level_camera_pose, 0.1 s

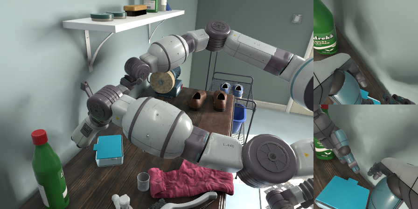R -172 488 761, 5 97 -24, -99 1 -17, 119, tips 21 -22 147, 30 139 148, 6 140 150. L -232 480 676, -3 63 78, 62 -60 51, 20, tips 21 -30 153, 23 -86 155, 8 -55 93. Camera 597, 1 46 89, 100 -3 0
R457622440505597476401501483119t500500500i500500500m500500500 L442620419497563578562440551020t500500500i500500500m500500500

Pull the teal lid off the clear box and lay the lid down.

R455623438505597475401500483119t500499500m500501499 L440621421495561579559438551020
